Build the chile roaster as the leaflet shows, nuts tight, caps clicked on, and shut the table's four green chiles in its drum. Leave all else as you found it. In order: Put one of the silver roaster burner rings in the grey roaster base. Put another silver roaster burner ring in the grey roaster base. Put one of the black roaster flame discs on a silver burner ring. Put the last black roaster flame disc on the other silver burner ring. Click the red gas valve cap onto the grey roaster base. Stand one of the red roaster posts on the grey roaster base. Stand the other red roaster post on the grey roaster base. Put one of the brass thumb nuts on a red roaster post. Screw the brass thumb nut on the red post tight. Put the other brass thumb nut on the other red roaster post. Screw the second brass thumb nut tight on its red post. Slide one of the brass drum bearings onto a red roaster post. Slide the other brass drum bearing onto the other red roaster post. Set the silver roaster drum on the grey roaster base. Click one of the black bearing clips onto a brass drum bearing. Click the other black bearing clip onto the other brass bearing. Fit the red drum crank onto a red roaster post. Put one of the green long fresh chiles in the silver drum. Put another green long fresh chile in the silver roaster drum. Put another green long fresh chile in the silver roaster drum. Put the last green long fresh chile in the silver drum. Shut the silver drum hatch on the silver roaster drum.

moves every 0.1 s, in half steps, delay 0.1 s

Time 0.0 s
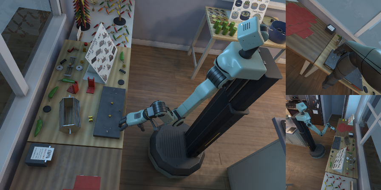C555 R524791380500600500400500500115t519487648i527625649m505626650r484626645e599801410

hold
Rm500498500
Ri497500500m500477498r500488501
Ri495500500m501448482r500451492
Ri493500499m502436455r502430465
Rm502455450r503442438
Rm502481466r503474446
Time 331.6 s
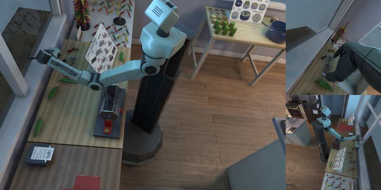C555 R381787503496599516507484598046t519512648i520601650m508552590r486549580e461776454

R523546618497532510500
R518560612497532515500
R512572603499530519500
R504588590499526522500
R496600574498522523500
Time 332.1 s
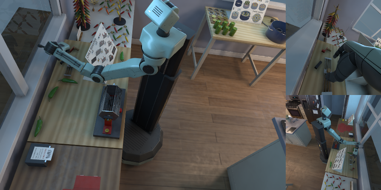C555 R385803534487598516538490592046t519512648i520601650m508552590r486549580e463775470

R488596553498516523500
R484582533500512520500
R487556515501506516500
R491532506501502508500
R493520503501502506500
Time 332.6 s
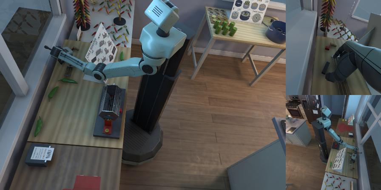C555 R382825545473595516550499587046t519512648i520601650m508552590r486549580e466776476

R494516501501502506500
R496512499
R498506499
hold
R500498500
hold
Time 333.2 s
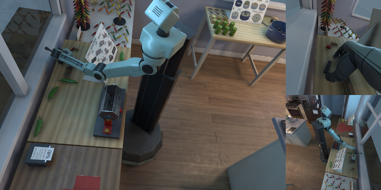C555 R381828546471594517551500586046t519512648i520601650m508552590r486549580e466776477

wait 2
R496520505
R490538510
R490542510
R490534507
R495518504
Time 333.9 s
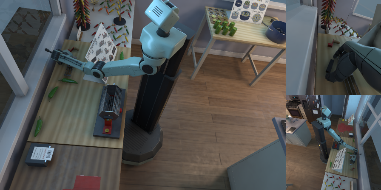C555 R379834547471594517551500586046t519512648i520601650m508552590r486549580e464772478

hold
R501502498
hold
R500502500t500503501i500499500
Rt500506501i500496500
hold
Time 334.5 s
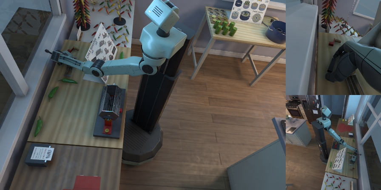C555 R378836548471594517551500586045t520512649i520600650m508552590r486549580e462770479

Rt500504500i500496500
Rt500504500i500495500
Ri500495500
Ri500495500
Rt499504500i499495500
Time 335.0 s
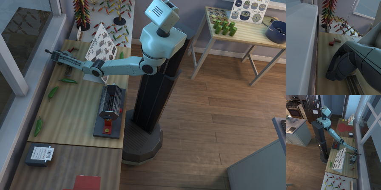C555 R378836548470594517551501586038t520515649i520593650m508552590r486549580e462770479

Ri500495500
Rt499505500i500494500
Rt500507499i501492499
Rt501523496i503478495m500500497r500500497
Rt502537491i505465489m500499496r500500496
Rt503542489i506462487m500500496
R500500500t503543488i507460486m500500496r500500497
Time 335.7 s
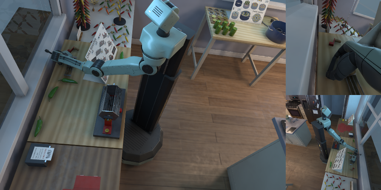C555 R378836548470594517551500586033t520518649i519588650m508552587r486549577e462770479

R500482500m500500496r500500497
R500460500m500500496r500500497
R504436498i503459485m500500496r500501497
R506418495t506541488m500500496r500501497
R509400494
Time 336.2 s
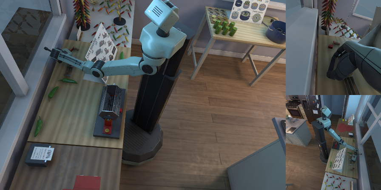C555 R379828548471594517551500586032t518519649i521588650m508552581r486549572e464772478

R513386492t505542488m500501497r500501497
R513378492
R513376492
R516374492t503542488m500501499r500501498
R516378492
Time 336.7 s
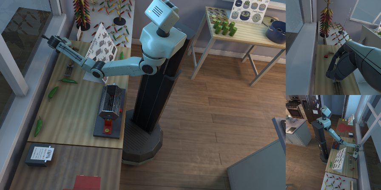C555 R382797546470594517551500586032t521519649i520588650m508553576r486551569e463772478

R513386492
R511400491
R510424493500500500500
R508450496
R503476500
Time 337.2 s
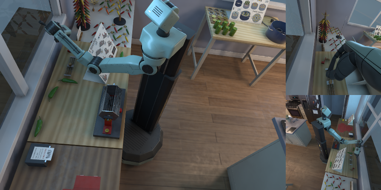C555 R386769544470594517551500586033t521519649i520588650m508554576r486551567e458764479

R500492500
hold
hold
hold
B496500499
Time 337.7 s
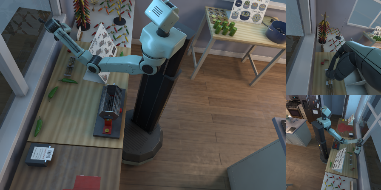C555 R386766543470594517551500586033t521519649i520588650m508554576r486551567e457762480

B489500498
B481500497
B473500496
B466500495
B459500495
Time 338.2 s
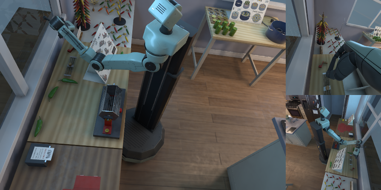C555 R393766553471594518552500586033t521519649i520588650m508554576r486551567e462762487

B454500493
B449500492
B445500491
B441501491
B439501490
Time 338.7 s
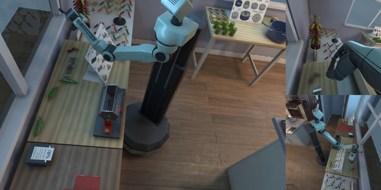C555 R412766579471594518554500584033t521519649i520588650m508554576r486551567e479762509

B438500492
B438500492
B439501490
B441501490
R500500500 B444500493
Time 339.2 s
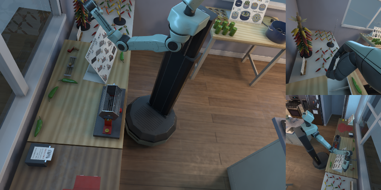C555 R437766611472594519557500582033t521519649i520588650m508554576r486551567e501762539

B448500494
B453500493
B458500493
B465500494
B472500495
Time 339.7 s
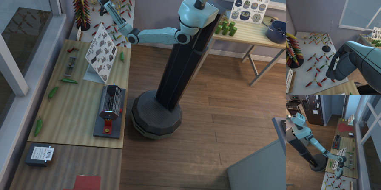C555 R456766632472594520559500581033t521519649i520588650m508554576r486551567e520762562

B479500497
B487500498
hold
hold
hold
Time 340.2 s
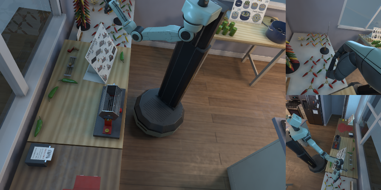C555 R464766642472594520560500580033t521519649i520588650m508554576r486551567e528762570

R505506480503490499500
R512512463503480499500
R517520445503470502500
R520524433503462502500
R525528424502456501500
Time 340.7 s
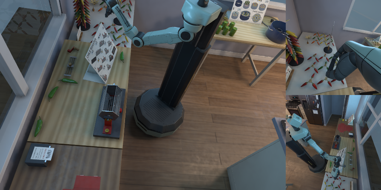C555 R466769632468593517544499590033t521519649i520588650m508554576r486551567e532772566

R531526418500450500500
R534526413500446500500
R532528403500444500500
R529528392498444499500
R525528383498448499500
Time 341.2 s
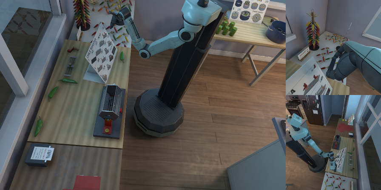C555 R474777607463593502496497600033t521519649i520588650m508554576r486551567e548791555

R522526381499450502500
R520524380497454501500
R519522382497456501500
R518522381497458501500
R514520379497462498500
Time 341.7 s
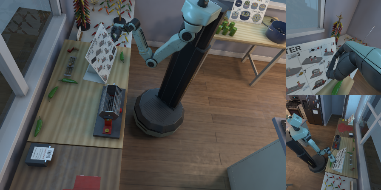C555 R480783573465593486454496589033t521519649i520588650m508554576r486551567e563803544

R512518378497464498500
R512518378497464498500
R512516378497466498500
R511514377497468498500
R509512376497470498500
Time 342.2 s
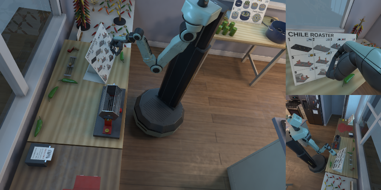C555 R484788539473593475428497569033t521519649i520588650m508554576r486551567e572808533

R507510375497472498500
R507508375495472497500
R507508375496472495500
R504506376498472496500
R503506375499472497500
